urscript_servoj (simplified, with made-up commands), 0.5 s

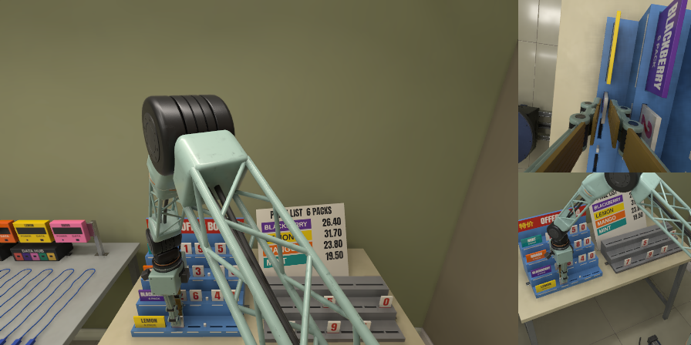R joints -37 51 95 0 33 -53, 692 506 80, 0 0 -100, 100 0 0, 16. Torso joints 167. Base. Camera 73 210 857, 94 0 -34, 0 -100 0
servoj([-0.6525, 0.8973, 1.6590, -0.0016, 0.5842, -0.9215])
rq_move(232)
set_torso([0.167])
set_base([0.000, 0.000, 0.0000])

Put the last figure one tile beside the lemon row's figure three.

servoj([-0.6504, 0.8642, 1.6611, -0.0011, 0.6149, -0.9241])
rq_move(229)
